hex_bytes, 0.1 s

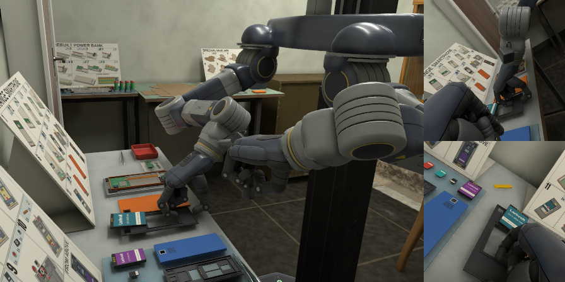R -45 371 640, 4 99 -15, -92 -3 -38, 18, tips 17 23 107, 17 69 109, 6 44 63, -10 43 56, -22 42 51. L 65 243 502, -23 94 25, 62 34 -70, 0, tips 21 -44 81, 17 -48 125, 6 -44 75, -10 -40 66, -22 -39 60. Base. Camera 380, 1 30 95, 100 -3 0

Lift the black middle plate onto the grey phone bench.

8007FB82A800800800F69800800800800800800800800800800800800800800800800800800800800800FFF800800800800800800800800800800800800800800800800800800
